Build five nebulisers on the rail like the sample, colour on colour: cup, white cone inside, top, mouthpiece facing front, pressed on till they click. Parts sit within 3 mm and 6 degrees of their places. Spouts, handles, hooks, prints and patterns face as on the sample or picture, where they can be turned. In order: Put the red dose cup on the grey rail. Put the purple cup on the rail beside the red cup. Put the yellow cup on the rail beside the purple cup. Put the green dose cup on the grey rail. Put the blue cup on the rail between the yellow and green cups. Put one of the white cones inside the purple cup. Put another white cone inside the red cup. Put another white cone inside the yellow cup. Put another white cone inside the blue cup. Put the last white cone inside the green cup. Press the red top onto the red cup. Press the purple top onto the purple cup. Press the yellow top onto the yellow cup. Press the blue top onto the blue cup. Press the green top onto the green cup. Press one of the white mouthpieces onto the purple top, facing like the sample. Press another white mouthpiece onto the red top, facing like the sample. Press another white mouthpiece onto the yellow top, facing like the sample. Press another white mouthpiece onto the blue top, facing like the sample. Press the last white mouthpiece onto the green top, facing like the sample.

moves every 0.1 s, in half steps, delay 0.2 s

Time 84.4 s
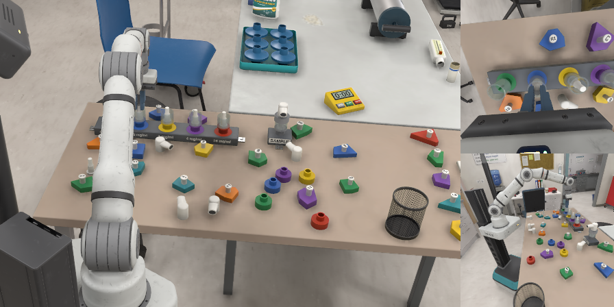C535 R443753665500600500600500494011e447672574

hold
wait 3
R500488500
R499476497
R494470487
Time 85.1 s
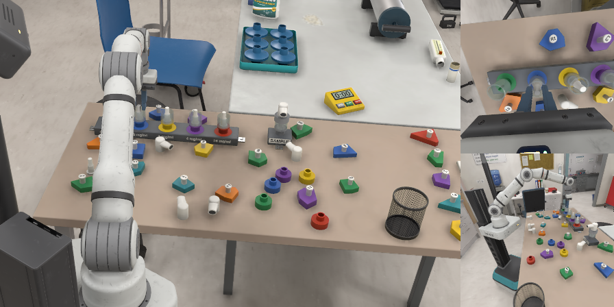C535 R443753665500600500600500494020e447672574

R487470471500500500506
R474482446
R462498422
R452510403
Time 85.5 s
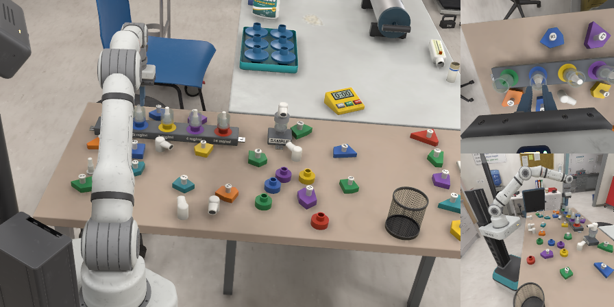C535 R441747662500600500600500494020e446668571

R448516394
R446518390
R445518392
R448520394
